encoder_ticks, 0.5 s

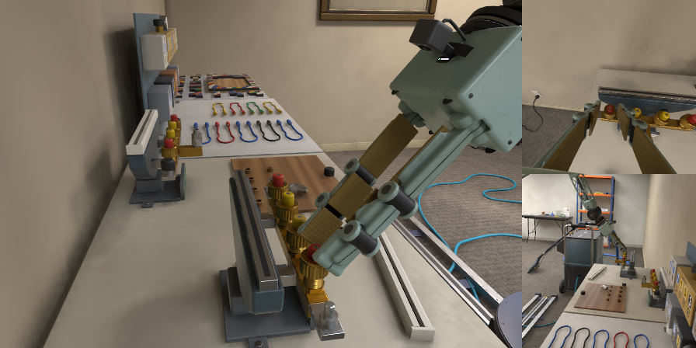R joints -23 51 100 40 -16 -19, 990 341 167, 66 8 -74, 2 -100 -9, 43. Torso joints 191. Base. Camera 1117 659 379, -15 -91 -39, -99 16 1
1786,2632,3188,2509,1862,1827,43,191,0,0,2048

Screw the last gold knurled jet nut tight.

1844,2634,3074,2336,2175,1988,43,191,0,0,2048
